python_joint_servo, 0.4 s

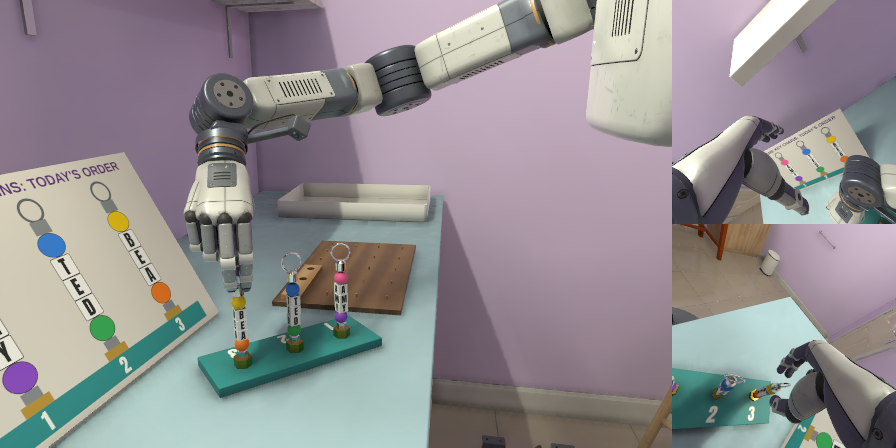R joints 67 22 -80 75 103 -68 -66, 528 0 141, 0 0 -100, -35 94 0, 34, tips 15 22 124, 23 70 126, 6 72 125, -10 41 62, -22 40 56. L joints 102 10 -71 76 62 -97 61, 624 -19 495, 0 0 -100, -100 0 0, 96, tips 15 12 123, 21 -106 124, 4 -106 125, -13 -107 122, -28 -104 102. Torso joints 790. Camera 281 565 364, 21 -94 -26, -98 -21 -2
right.servo_j([1.169, 0.383, -1.396, 1.316, 1.793, -1.180, -1.159])
right.gripper.move(0.034)
right.move_thumb(0.015, 0.022, 0.124)
right.move_index(0.023, 0.070, 0.126)
right.move_middle(0.006, 0.072, 0.125)
right.move_ring(-0.010, 0.041, 0.062)
right.move_little(-0.022, 0.040, 0.056)
left.servo_j([1.772, 0.174, -1.239, 1.335, 1.084, -1.690, 1.058])
left.gripper.move(0.096)
left.move_thumb(0.015, 0.012, 0.123)
left.move_index(0.021, -0.106, 0.124)
left.move_middle(0.004, -0.106, 0.125)
left.move_ring(-0.013, -0.107, 0.122)
left.move_little(-0.028, -0.104, 0.102)
torso.move(0.790)

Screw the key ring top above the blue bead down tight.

right.servo_j([1.171, 0.370, -1.393, 1.294, 1.806, -1.210, -1.206])
right.move_middle(0.006, 0.071, 0.126)
right.move_ring(-0.010, 0.040, 0.066)
right.move_little(-0.021, 0.039, 0.059)
